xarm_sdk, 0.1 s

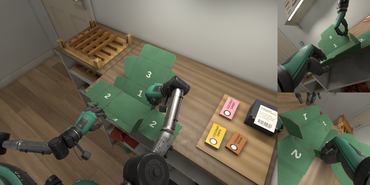R 641 -97 931, 15 1 -99, -8 100 0, 0, tips 15 39 124, 21 53 125, 4 53 125, -13 52 122, -27 51 109. L 431 53 932, 62 5 -78, -78 -6 -62, 24, tips 15 -23 124, 21 -60 126, 4 -64 125, -12 -67 122, -28 -105 102. Base. Camera 220 -337 1610, 49 39 -78, 57 -82 -5
right.set_servo_cartesian([640.6, -96.6, 931.3, -179.8, 8.5, -175.4])
right.set_gripper_position(0)
right.move_thumb(15.4, 39.2, 123.7)
right.move_index(20.8, 53.4, 125.1)
right.move_middle(3.9, 53.0, 124.8)
right.move_ring(-12.6, 51.7, 121.5)
right.move_little(-27.2, 51.2, 109.3)
left.set_servo_cartesian([431.2, 53.4, 932.1, -141.7, -0.1, -85.7])
left.set_gripper_position(214)
left.move_thumb(15.4, -22.9, 124.2)
left.move_index(20.8, -60.3, 125.6)
left.move_middle(4.1, -63.9, 125.2)
left.move_ring(-12.3, -66.9, 121.7)
left.move_little(-28.1, -104.7, 102.0)
base.move(0.0, 0.0, 0.0)

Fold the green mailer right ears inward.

right.set_servo_cartesian([640.8, -96.5, 931.2, -179.8, 8.4, -175.4])
right.move_thumb(16.0, 48.1, 120.6)
right.move_index(20.2, 46.6, 122.2)
right.move_middle(4.1, 51.2, 123.8)
right.move_ring(-12.1, 50.5, 121.0)
right.move_little(-27.2, 51.1, 109.3)
left.set_servo_cartesian([438.6, 54.0, 917.8, -140.9, 0.0, -85.2])
left.set_gripper_position(146)
left.move_thumb(15.4, -25.2, 124.2)
left.move_index(20.8, -54.3, 125.6)
left.move_middle(4.1, -58.9, 125.2)
left.move_ring(-12.2, -61.9, 121.7)
left.move_little(-28.0, -104.0, 102.3)
base.move(0.2, -0.1, 0.0)
